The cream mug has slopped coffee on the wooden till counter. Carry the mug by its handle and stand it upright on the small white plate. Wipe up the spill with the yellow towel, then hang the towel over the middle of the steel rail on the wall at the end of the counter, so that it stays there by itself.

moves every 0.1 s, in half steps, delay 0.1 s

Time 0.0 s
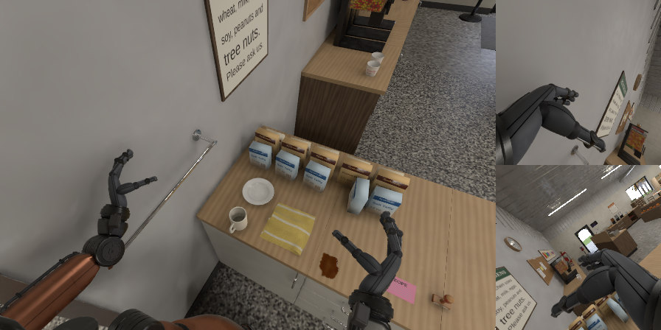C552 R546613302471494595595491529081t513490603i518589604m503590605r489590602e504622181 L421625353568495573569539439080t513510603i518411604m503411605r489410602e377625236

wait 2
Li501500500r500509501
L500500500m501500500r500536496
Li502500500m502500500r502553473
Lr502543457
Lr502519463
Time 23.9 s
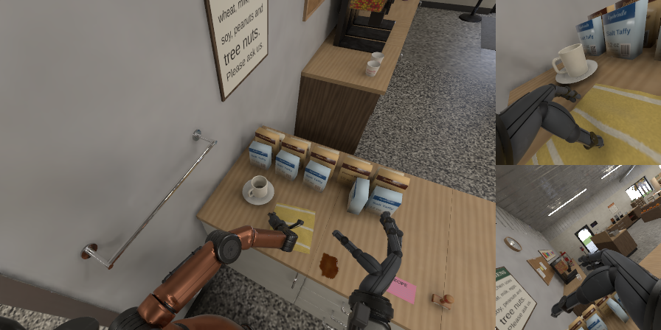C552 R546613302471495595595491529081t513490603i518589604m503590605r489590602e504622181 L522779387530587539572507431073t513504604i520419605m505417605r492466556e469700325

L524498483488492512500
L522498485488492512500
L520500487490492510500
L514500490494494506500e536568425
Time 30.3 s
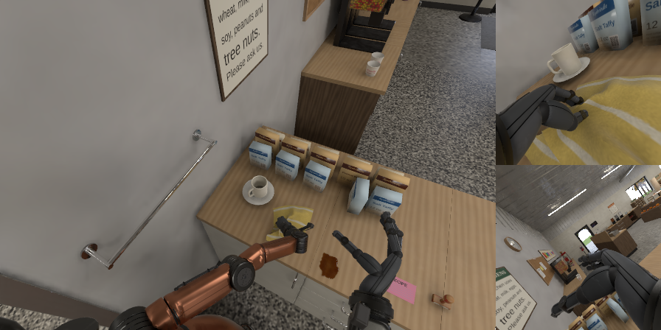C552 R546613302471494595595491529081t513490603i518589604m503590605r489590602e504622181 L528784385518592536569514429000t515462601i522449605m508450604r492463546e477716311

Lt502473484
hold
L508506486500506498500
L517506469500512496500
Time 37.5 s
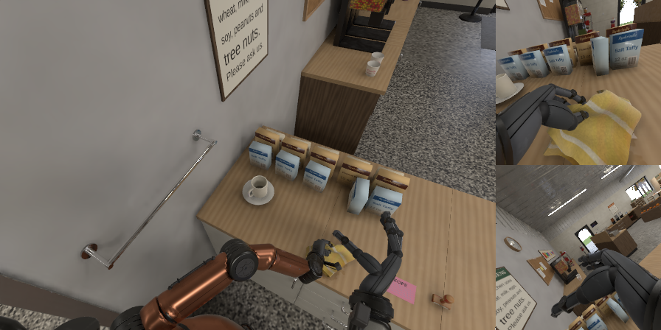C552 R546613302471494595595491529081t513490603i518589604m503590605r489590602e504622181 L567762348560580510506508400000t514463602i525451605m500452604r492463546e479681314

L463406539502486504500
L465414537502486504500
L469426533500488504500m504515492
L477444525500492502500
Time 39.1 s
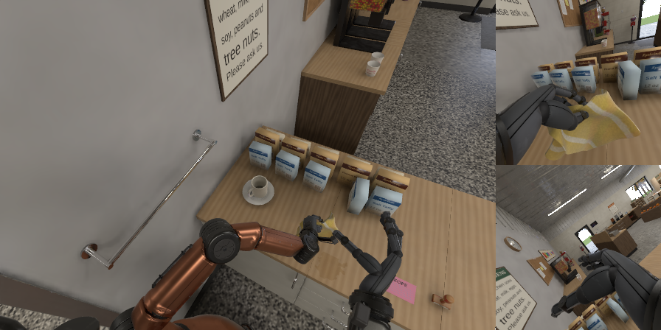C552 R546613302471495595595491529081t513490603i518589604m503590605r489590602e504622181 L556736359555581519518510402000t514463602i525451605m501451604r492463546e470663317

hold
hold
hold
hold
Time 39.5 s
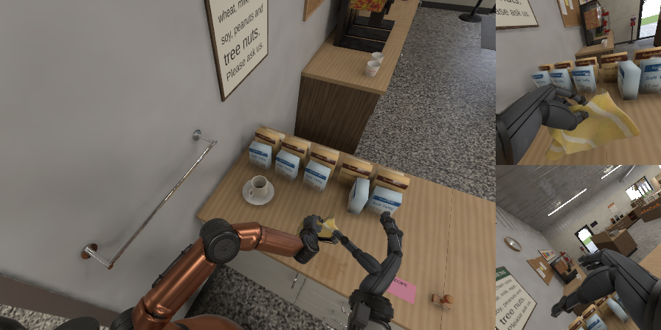C552 R546613302471495595595491529081t513490603i518589604m503590605r489590602e504622181 L556736359555581519518510402000t514463602i525451605m501451604r492463546e470663317

hold
hold
hold
hold
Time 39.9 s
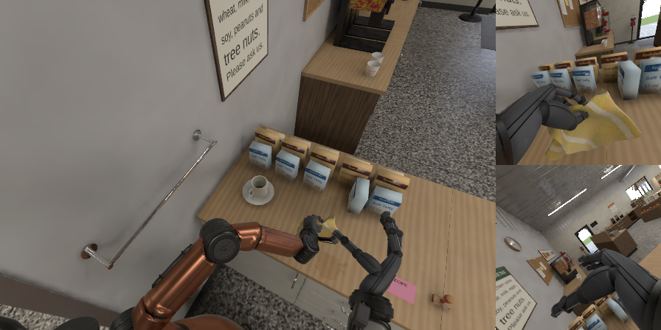C552 R546613302471495595595491529081t513490603i518589604m503590605r489590602e504622181 L556736359555581519518510402000t514463602i525451605m501451604r492463546e470663317

hold
hold
L506508490498496500500
L515520476498490500500
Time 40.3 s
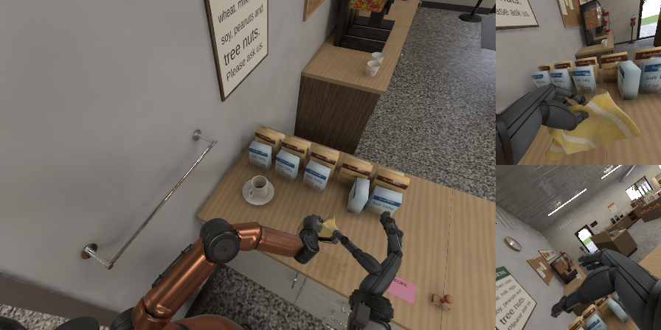C552 R546613302471495595595491529081t513490603i518589604m503590605r489590602e504622181 L556736359555581519519510402000t514463602i525451605m501451604r492463546e471664316

L529536459500484502500
L538548447500478502500
L538556443498476500500
L531558451498478500500
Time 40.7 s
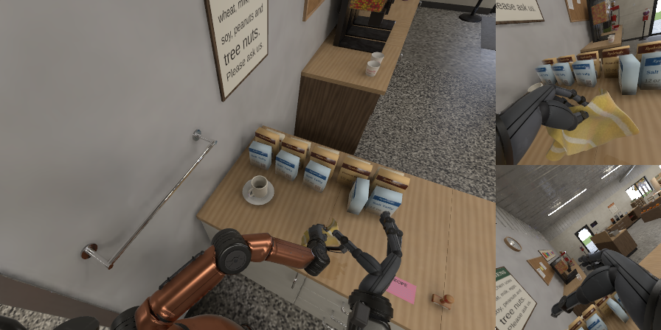C552 R546613302471495595595491529081t513490603i518589604m503590605r489590602e504622181 L563745350552582525531509405000t514463602i525451605m501451605r492463546e482675307

L507562476498482500500
L486566500500486500500
L471568521500488500500
L465570531498490500500
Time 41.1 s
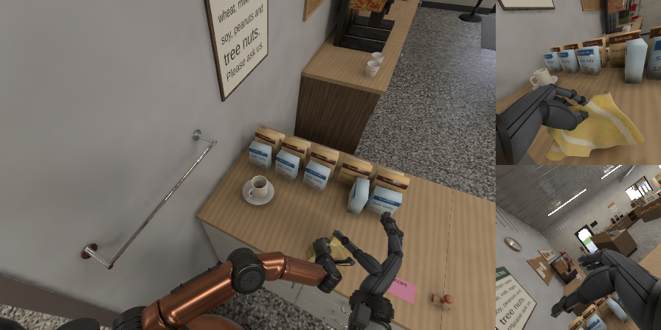C552 R546613302471495595595491529081t513490603i518589604m503590605r489590602e504622181 L564759347548582530543508410000t514463602i525451605m501451605r492463546e486688304

L465568531498492500500
L471566523500494500500
L482556511500496500500
L494546500
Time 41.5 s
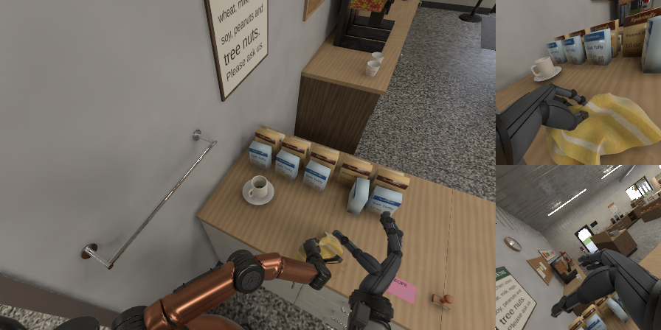C552 R546613302471495595595491529081t513490603i518589604m503590605r489590602e504622181 L557774353546583532548507413000t514463602i525451605m501451605r492463546e485697305

L502536496
L504530494
L504516496
hold
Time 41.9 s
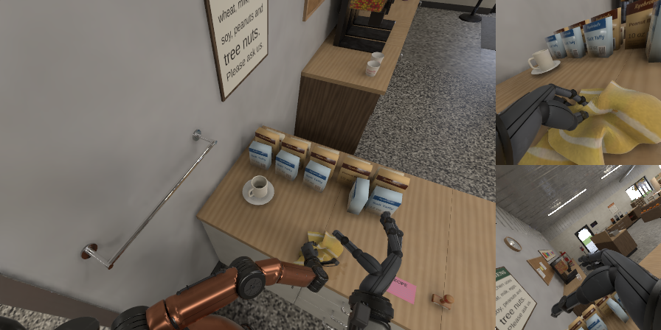C552 R546613302471495595595491529081t513490603i518589604m503590605r489590602e504622181 L557782352546583532549507413000t514463602i525451605m501451605r492463546e486704302

hold
hold
hold
hold
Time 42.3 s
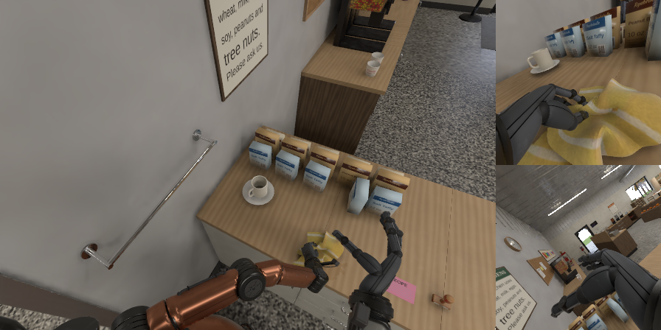C552 R546613302471495595595491529081t513490603i518589604m503590605r489590602e504622181 L557782352546583532549507413000t514463602i525451605m501451605r492463546e486704302

hold
hold
L498502500t502477488i493513495m503512494r500501501
L498504500t499502500i495496500m504495499r500501504
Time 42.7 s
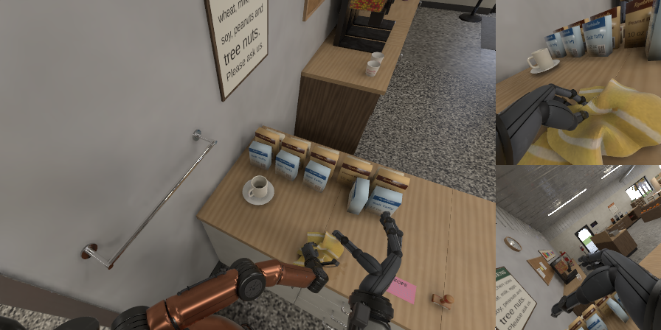C552 R546613302471495595595491529081t513490603i518589604m503590605r489590602e504622181 L557782352546583532549507413000t514463602i525451605m501451605r492463546e486704302

L498504500t498530503i497477501m504475501r500502507
L498504500t499539502i497474500m502474501r500501506
L492502504t500541499i499474499m502473500r500501505
L482502509500498500500t499531495i499487499m501487499
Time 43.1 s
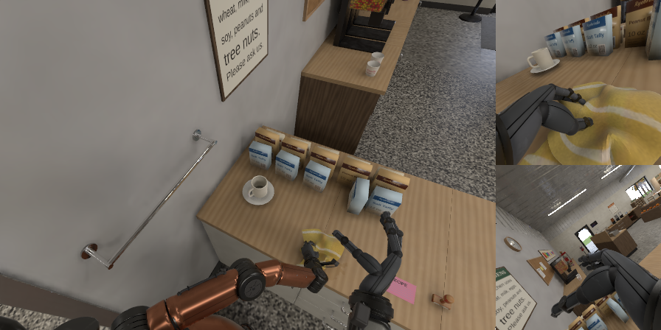C552 R546613302471495595595491529081t513490603i518589604m503590605r489590602e504622181 L557782352546583533549507413049t515490606i521428606m505428606r492466553e485704303

L472502513498496500500t497520494m500495499
L466502517498494502500t498511496
L463500521498494502500t499504499
L459500521498496500500t500493503
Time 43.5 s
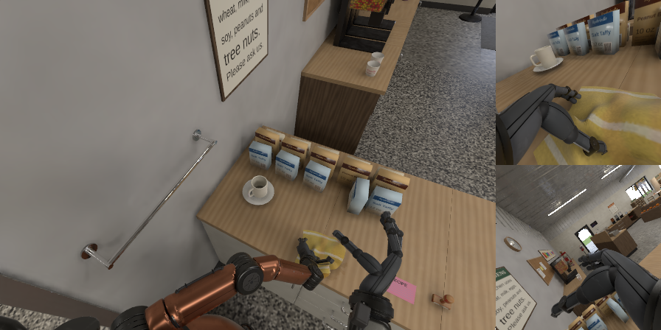C552 R546613302471495595595491529081t513490603i518589604m503590605r489590602e504622181 L550783356544583533552506415080t513516600i520419605m505419605r492466555e483700308

L459500521498496500500t499488504
L461500521498494502500t499488503
L461500521498494502500
L459502521496494500500
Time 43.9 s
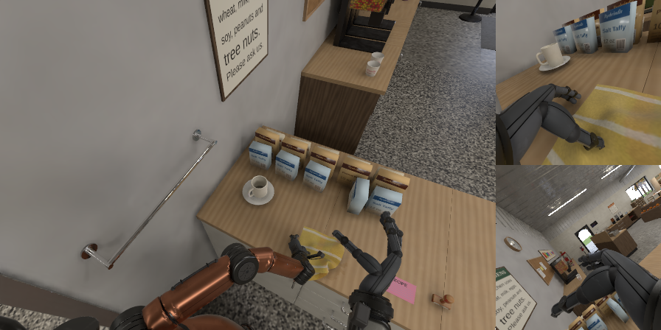C552 R546613302471495595595491529081t513490603i518589604m503590605r489590602e504622181 L542783360543584533555505417072t513504604i520419605m505419605r492466555e479695314

L459502521496494500500
L459502521498494500500
L461504521498496500500
L461502521496496502500m500499501
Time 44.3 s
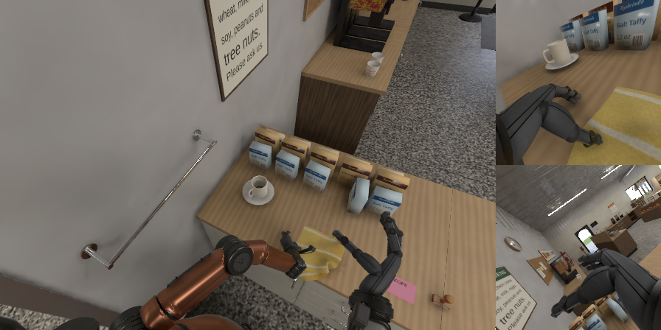C552 R546613302471494595595491529081t513490603i518589604m503590605r489590602e504622181 L533783364542584534558504419070t513503604i520419605m506420605r492466555e475692319

L459502521496494502500
L459504521498494500500
L459504521498494500500
L459504521496494500500m498498500
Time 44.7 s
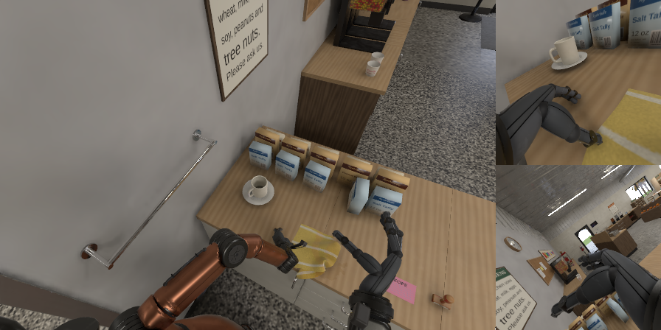C552 R546613302471494595595491529081t513490603i518589604m503590605r489590602e504622181 L524783369540585534561503421070t513503604i520419605m507420605r492466555e471689323

L459504521496494500500
L461504521496494500500
L465504519496496500500m497498501
L472504515496496500500
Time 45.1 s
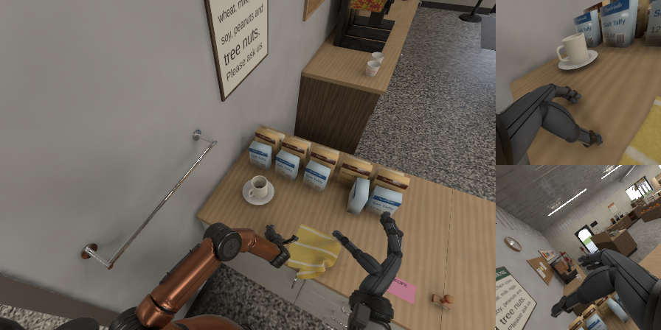C552 R546613302471494595595491529081t513490603i518589604m503590605r489590602e504622181 L515783373538586534564502424070t513502604i520419605m506420605r492466555e467686327

L484504508m497497501
hold
hold
L500504500t500498500i500501500m497498500
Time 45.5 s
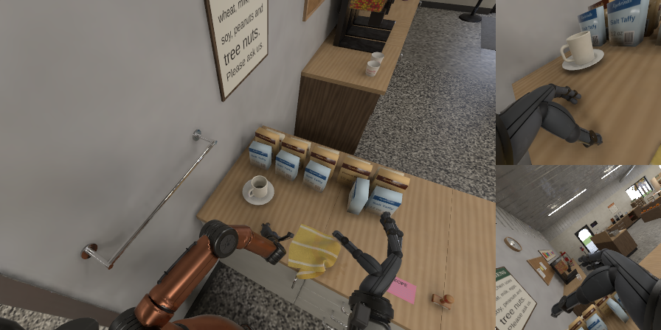C552 R546613302471494595595491529081t513490603i518589604m503590605r489590602e504622181 L512783374537586534565502424070t513502604i520419605m506421605r492466555e466686328

L504490498t500495501m499501500
L512474494t500489501i499505501m500505500r500500499
L528462483t501478500i499510501m501512499r500500497
L543464471496502500500t501476498i499512500m500512498
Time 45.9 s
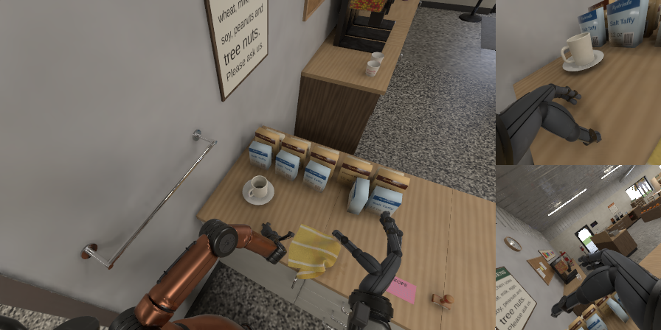C552 R546613303471495595595491529081t513490603i518589604m503590605r489590602e504622181 L514779374537587533566501424059t513495605i520422606m505424605r492466555e466682327

L565476458494504500500t500502499i500499499m500501500r500500501
L580488448492504498500t499514500i501496499m500495501r500500503
L588494441490504498500
L588496443490504498500t500507500i501500500m500498500
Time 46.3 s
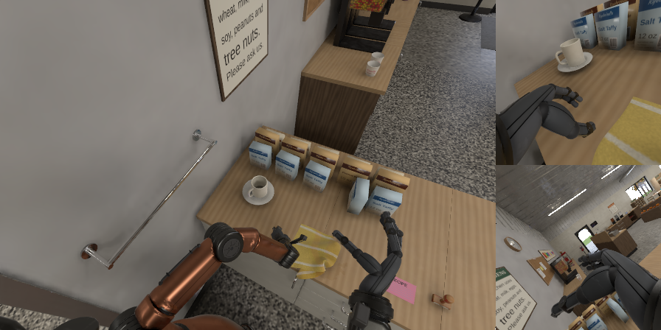C552 R546613302471495595595491529081t513490603i518589604m503590605r489590602e504622181 L529775364539588528564496423052t513491605i520426605m505427605r492466555e473684320

L577504450492502498500i500501500
L559512460496502498500
L535526475498502500500
L518536487
